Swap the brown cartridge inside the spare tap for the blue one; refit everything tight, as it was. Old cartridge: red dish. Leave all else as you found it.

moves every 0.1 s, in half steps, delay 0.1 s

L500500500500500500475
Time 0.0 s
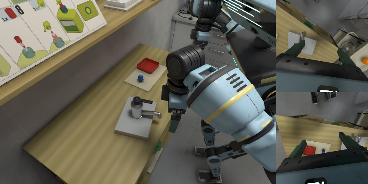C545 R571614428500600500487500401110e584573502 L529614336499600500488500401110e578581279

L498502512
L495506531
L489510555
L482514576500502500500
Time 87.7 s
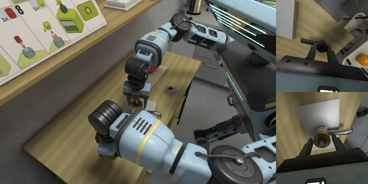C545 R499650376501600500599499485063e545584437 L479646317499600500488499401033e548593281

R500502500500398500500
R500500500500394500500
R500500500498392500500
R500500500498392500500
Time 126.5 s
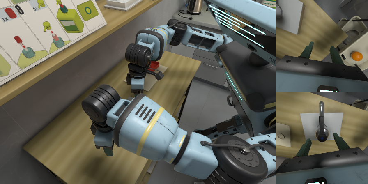C545 R501634376501600500495500400075e543590439 L479631317499600500493500400056e548587284

R551472500
R542488499
R530494499
R514498500
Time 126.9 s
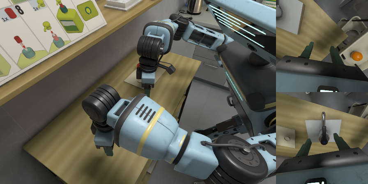C545 R510628376500600500495500400075e544586443 L479631317499600500493500400056e548587284

hold
hold
hold
hold
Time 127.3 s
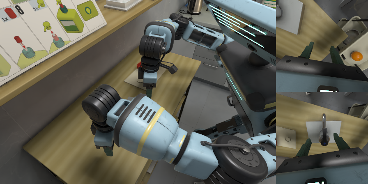C545 R512628376501600500495500400075e545585444 L479631317499600500493500400056e548587284

hold
hold
hold
hold
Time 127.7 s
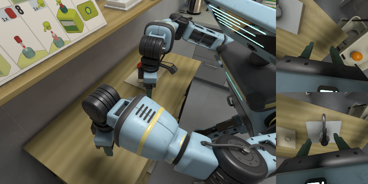C545 R512628376501600500495500400075e545585444 L479631317499600500493500400056e548587284

done
